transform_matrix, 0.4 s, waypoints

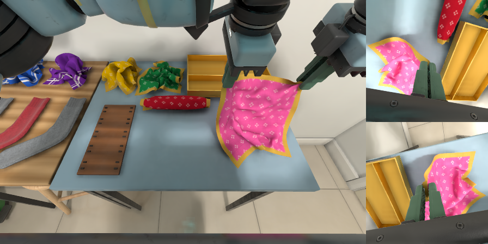R 504 -262 156, 18 0 -98, -98 0 -18, 8. L 502 -95 160, 18 -1 -98, 98 1 18, 2. Base. Head 0 54. Camera 243 0 371, 58 0 -81, 0 -100 0
right matrix: 0.002 -0.985 0.175 0.504 -1.000 -0.002 0.001 -0.262 -0.001 -0.175 -0.985 0.156; gripper: 0.008
left matrix: -0.008 0.984 0.180 0.502 1.000 0.009 -0.009 -0.095 -0.010 0.180 -0.984 0.160; gripper: 0.002
base: 0.000 0.000 0.000
head: 0.002 0.950

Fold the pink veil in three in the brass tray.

right matrix: 0.002 -0.967 0.256 0.504 -1.000 -0.001 0.001 -0.262 -0.001 -0.256 -0.967 0.200; gripper: 0.005
left matrix: 0.003 0.966 0.259 0.499 1.000 0.000 -0.011 -0.088 -0.010 0.259 -0.966 0.202; gripper: 0.000
